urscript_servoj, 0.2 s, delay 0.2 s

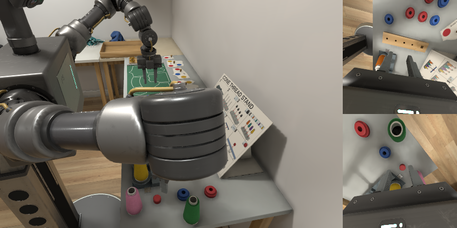R joints 114 39 -125 135 -63 0 -142, 392 -270 126, 0 0 -100, -61 -79 0, 46. L joints 127 35 -117 125 -69 22 82, 438 239 243, 0 0 -100, 100 -9 0, 38. Torso joints 698. Base. Camera 291 -661 675, 22 79 -57, 96 -27 1
servoj([1.9959, 0.6785, -2.1828, 2.3542, -1.1075, 0.0034, -2.4774]) # right
rq_move(149) # right
servoj([2.2118, 0.6038, -2.0348, 2.1811, -1.2069, 0.3836, 1.4324]) # left
rq_move(166) # left
set_torso([0.698])
set_base([0.000, 0.000, 0.0000])

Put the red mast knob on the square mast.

servoj([1.8192, 0.5958, -2.1970, 2.3969, -1.0865, -0.2031, -2.6251]) # right
servoj([2.2091, 0.6061, -2.0377, 2.1818, -1.2091, 0.3774, 1.4295]) # left
